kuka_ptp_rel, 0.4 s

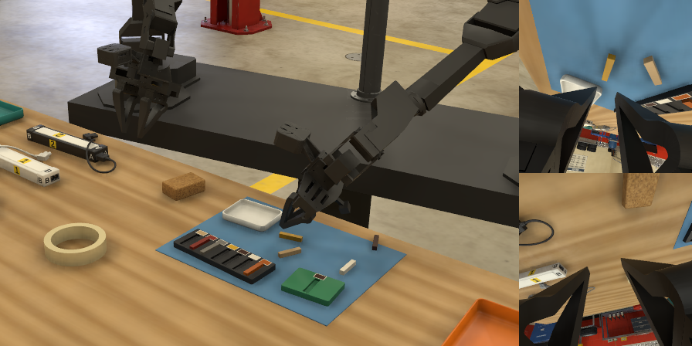R joints 39 8 110 -25 49 67, 425 -256 121, 41 -8 -91, 23 97 2, 40. L joints 33 39 82 46 47 -82, 469 75 42, -1 -62 -79, 100 4 -4, 24. Camera 1523 501 657, -82 -37 -43, -43 90 3

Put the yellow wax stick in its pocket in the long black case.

R: GRIP(39.5)
L: PTP_REL {A1 -0.72, A2 -0.25, A3 3.13, A4 5.46, A5 -1.21, A6 -9.09}
L: GRIP(23.5)
